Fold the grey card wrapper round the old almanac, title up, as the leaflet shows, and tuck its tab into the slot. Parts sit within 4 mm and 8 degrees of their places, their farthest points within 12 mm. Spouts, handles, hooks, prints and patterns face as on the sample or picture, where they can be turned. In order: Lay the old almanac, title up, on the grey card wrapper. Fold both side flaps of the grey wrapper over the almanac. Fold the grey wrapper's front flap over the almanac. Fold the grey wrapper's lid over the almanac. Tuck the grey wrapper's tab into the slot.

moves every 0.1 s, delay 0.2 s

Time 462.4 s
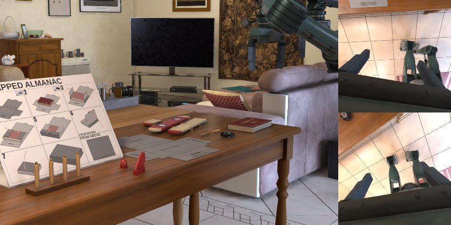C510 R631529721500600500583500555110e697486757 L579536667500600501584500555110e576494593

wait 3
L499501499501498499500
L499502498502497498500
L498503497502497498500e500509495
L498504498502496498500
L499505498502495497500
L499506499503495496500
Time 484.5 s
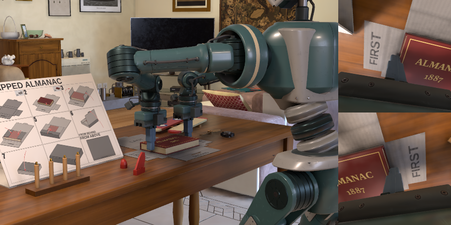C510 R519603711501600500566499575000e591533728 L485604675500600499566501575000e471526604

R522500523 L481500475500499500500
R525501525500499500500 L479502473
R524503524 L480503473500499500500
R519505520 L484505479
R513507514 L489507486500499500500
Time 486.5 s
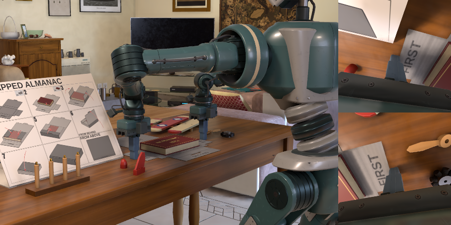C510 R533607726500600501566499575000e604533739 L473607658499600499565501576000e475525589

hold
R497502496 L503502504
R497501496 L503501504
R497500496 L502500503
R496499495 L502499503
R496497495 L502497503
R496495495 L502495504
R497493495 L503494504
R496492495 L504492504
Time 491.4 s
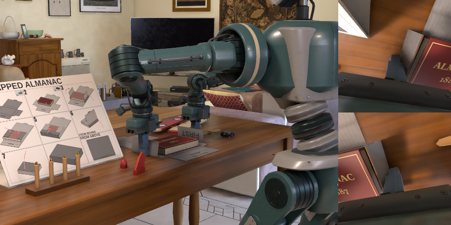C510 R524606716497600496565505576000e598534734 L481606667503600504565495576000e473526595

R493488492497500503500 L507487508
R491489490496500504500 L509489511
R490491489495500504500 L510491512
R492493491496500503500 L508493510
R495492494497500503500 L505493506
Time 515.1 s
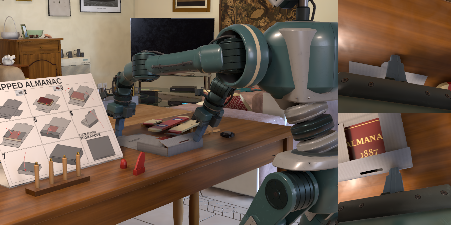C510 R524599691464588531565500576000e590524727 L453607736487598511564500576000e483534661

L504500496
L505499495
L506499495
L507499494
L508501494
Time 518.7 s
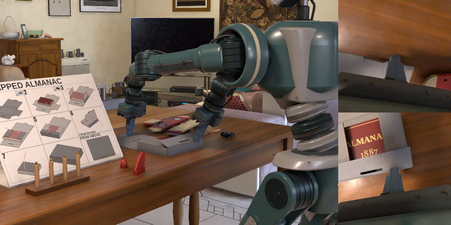C510 R524599691464588531565500576000e590524727 L463607741486598512564500576000e484533663

L504499497
L504497497
L504495497
L505492497
L506485495
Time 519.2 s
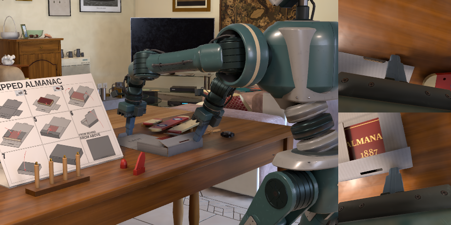C510 R524599691463588531565500576000e590524727 L463605741485598513564500577000e484532662

L508479494
L510476492
L512475490
L512480490
L509488493
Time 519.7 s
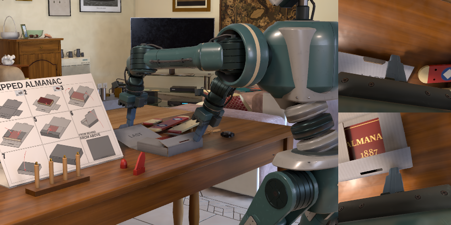C510 R524599691463588531565500576000e590524727 L464594739485598513564500577000e480526658

L499504501
L490519508
L488529511e512511519
L489530510e512513517
L492527507
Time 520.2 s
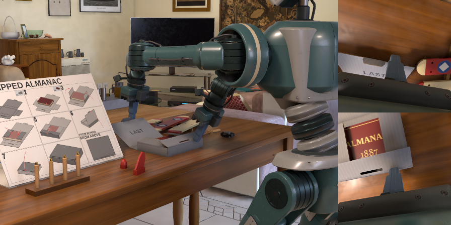C510 R524599691463588531565500576000e590524727 L464594739487598511564500576000e482528661

L496525503
L499518501
L500512500
L500506500
hold
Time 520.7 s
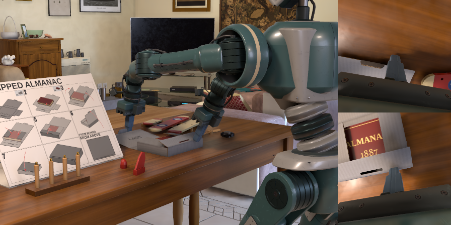C510 R524599691463588531565500576000e590524727 L462606741487599511564500576000e485534665

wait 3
L499501501
L498502501
hold
L499502501
hold
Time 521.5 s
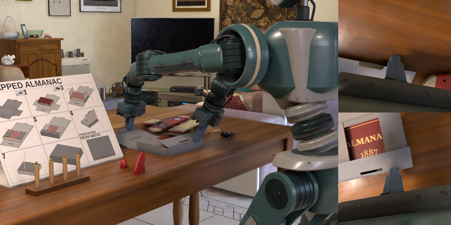C510 R524599691463588531565500576000e590524727 L462607741487598511564500576000e486534665

hold
L500501500
L501501499
L502499498500499500500
L502495498500498500500
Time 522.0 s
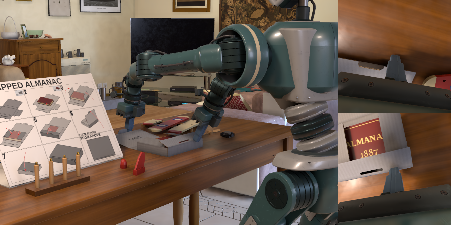C510 R524599691463588531565500576000e590524727 L462607741487598511564500576000e485534664

L503490497500494498500
L505485496500490497500
L506482495499487497500
L506481495499484496500
L507482496499482495500
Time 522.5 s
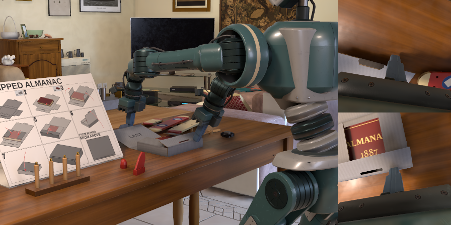C510 R524599691463588531565500576000e590524727 L463599740487599510553498585000e483530662

L507483496499482495500
L508484495499482495500e497489498
R500509501 L509484495498482495500e499489499
L510485493498482495500e497490497
L512486492498482495500
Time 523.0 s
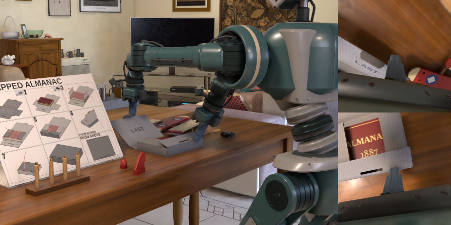C510 R524599691463588531565500576000e590524727 L467590737493600505523497597000e482525661

L514487489498482496500
L516487488497482496500
L518489486497482496500
L518491486496482495500
L517494486495482495500
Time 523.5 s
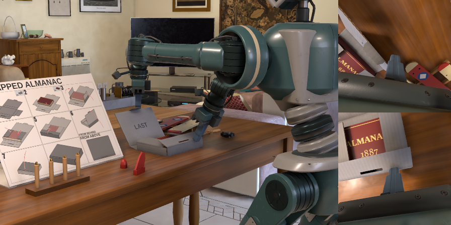C510 R524599691463587531565500576000e590524727 L474582731499600500490500600000e479521656

L515497487495482495500
L514499486494483495500
L513500485494483495510
L511502484493484496507
L510504485493484496508
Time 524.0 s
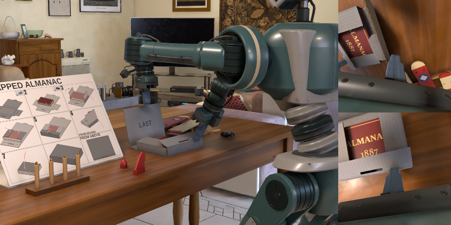C510 R524599691463587531565500576000e590524727 L483580723509599492459511591002e477521653

L508506486493485496500
L506507488494486497514
L505509489494487497500e498502495
L504510490494489497526e498501497
L502511492495491498500
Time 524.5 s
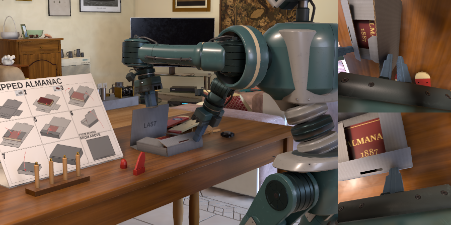C510 R524599691463588531565500576000e590524727 L487582716519597484437524574021e476522650

L501512493495493498522
L499513495496494498500
L499514496497495498520
L499514496497497498500
L498514496497498499520
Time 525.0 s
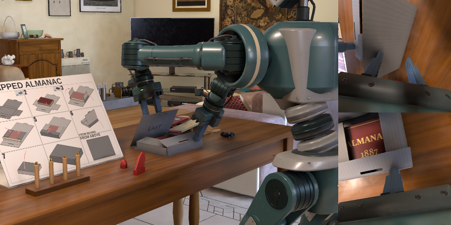C510 R524599691463587531565500576000e590524727 L488588713525595480429532563061e476525650

L498514498498499499500
L497514499499499499519
L498514499
L499513498500500499518
L502511496499500498500
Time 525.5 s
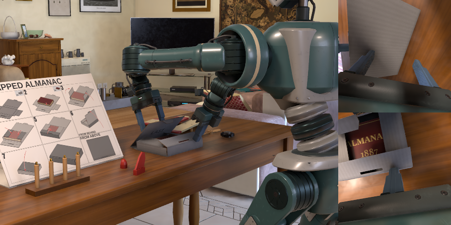C510 R524599691463587531565500576000e590524727 L487595711527593477428536560094e476529650

L505508492497500497507
L509505489497501497500
L511504488497501496500
L512504487496501495500
L512502487495501495500
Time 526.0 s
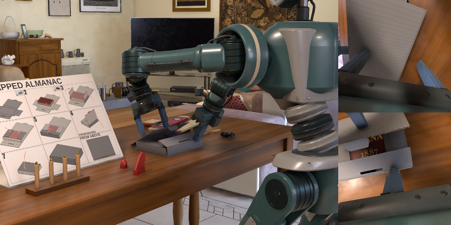C510 R524599691463588531565500576000e590524727 L490598707532591474430542558108e476531649

L511498488495500494500
L511496490495500494500
L509495492
L511495491499501500500
L510497491503500504500e494492487
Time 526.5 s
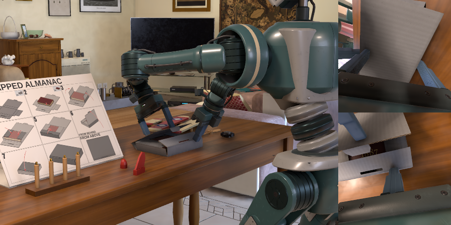C510 R524599691463588531565500576000e590524727 L495597703539586467434551555110e475532648

L509500493507500508500e493491483
L507503495509500510500e493491480
L505503496509500510500
L503502498507500508500
L502501499505500505500
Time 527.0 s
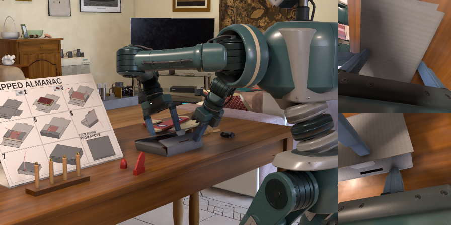C510 R524599691463588531565500576000e590524727 L499597699526594478428533560110e472528639

hold
hold
L501499500500500500500
hold
hold
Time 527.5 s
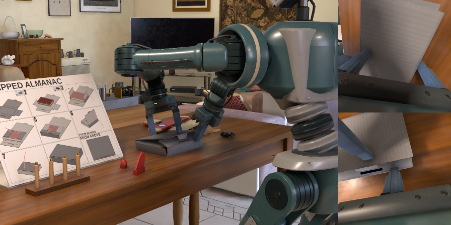C510 R524599691463588531565500576000e590524727 L499597699521596483426527562110e472527637

L501499500501500501500
L501500500501500502500
L501501500502500503500
L501501500503500503500
L501501499503500503500
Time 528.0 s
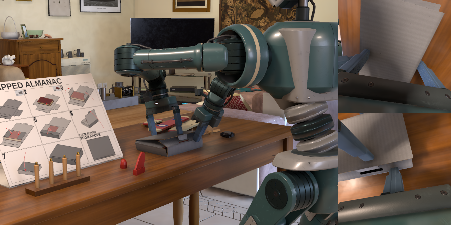C510 R524599691463588531565500576000e590524727 L500598699518597484425524562110e471527637

L501501500502500502500
L501501500
L500501500501500501500
hold
hold
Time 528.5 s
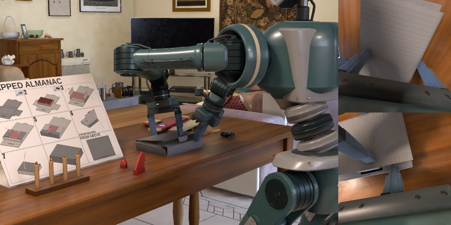C510 R524599691463588531565500576000e590524727 L500598699515598487425520563110e471527635

L501500500499500499500
L501499500498500498500
L502500499
L502500498501500500500
L502501498502500502500
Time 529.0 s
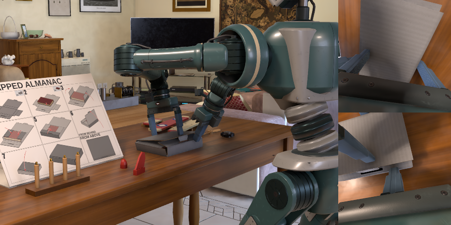C510 R524599691463588531565500576000e590524727 L500598699517598486425522562110e471527636

L501502499502500502500
L501501500
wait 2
L500501500500500501500
L500502500
L500502500501500502500
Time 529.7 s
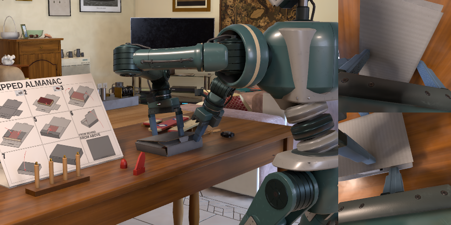C510 R524599691463588531565500576000e590524727 L500598698514598488424518563110e471527635

L500503500502500502500
hold
hold
L500503500500500500500
L500502501498500499500
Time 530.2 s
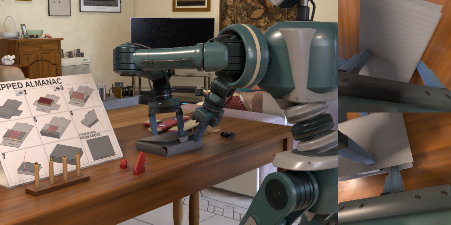C510 R524599691463587531565500576000e590524727 L500598698513599490424516563110e471527634

L500500501497500497500
L500499501497500496500
L499499501498500496500
L499500501498500498500
hold
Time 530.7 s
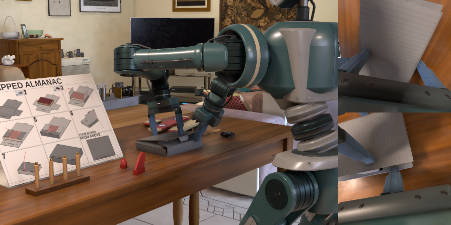C510 R524599691463587531565500576000e590524727 L500597698517598486425522562110e471527636

hold
L499500501499500498500
L499499501498500497500
L499500501
L499501501500500500500
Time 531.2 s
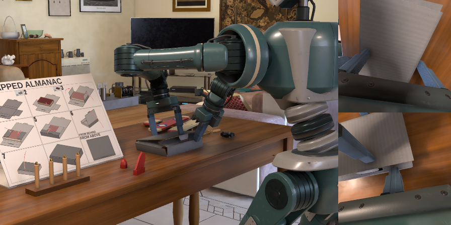C510 R524599691463588531565500576000e590524727 L500597699519597484426525562109e472527637

L499502500501500501500
L500502500502500502500
L500502500
hold
L500501500500500500500
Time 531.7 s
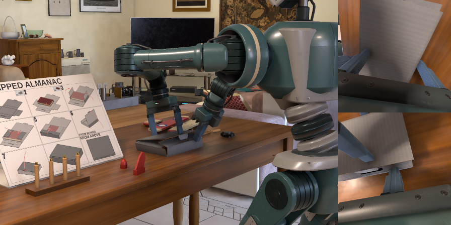C510 R524599691463588531565500576000e590524727 L500597699518597485425524562110e471527636

hold
hold
L500501500501500501500
L500502500
L500502500502500502500
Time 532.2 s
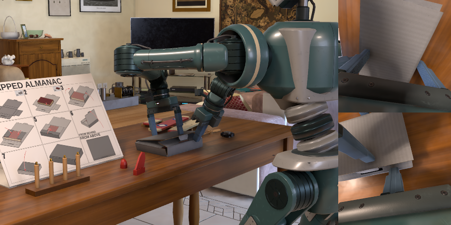C510 R524599691463588531565500576000e590524727 L500597699517597485425523562110e471527636

L500503500503500503500
L499503500502500503500
L499502500501500502500
hold
hold
